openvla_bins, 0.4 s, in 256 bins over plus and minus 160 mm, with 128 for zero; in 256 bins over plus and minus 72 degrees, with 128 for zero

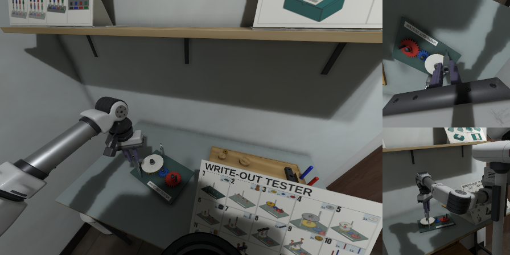R -230 121 522, 0 78 62, -98 13 -16, 16. Base. Camera 1474, 0 -78 -63

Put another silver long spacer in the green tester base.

128 157 151 128 128 128 25 128 128 128
